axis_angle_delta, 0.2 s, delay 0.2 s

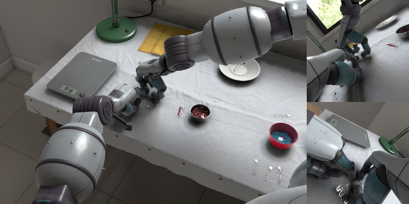R 669 -580 -1, -7 3 -100, 92 -38 -8, 5, tips 24 38 132, 27 73 134, 9 54 88. L 699 -477 -10, 2 -27 -96, -11 96 -28, 0, tips 44 -95 117, 40 -136 150, 8 -50 80. Camera 283 187 877, 30 -61 -73, -89 -45 1

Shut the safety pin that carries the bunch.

right position: 0.1 -0.1 -0.3; rotation: 0.05 1.00 -0.01 0.9; gripper: 0.0; thumb: 0.0 0.5 -0.1; index: 0.1 -0.6 -0.1; middle: 0.0 0.0 -0.7
left position: 0.1 0.2 -1.0; rotation: 0.99 -0.06 -0.11 2.4; thumb: 0.0 0.0 0.0; index: 0.0 1.2 0.3; middle: 0.0 0.0 0.0
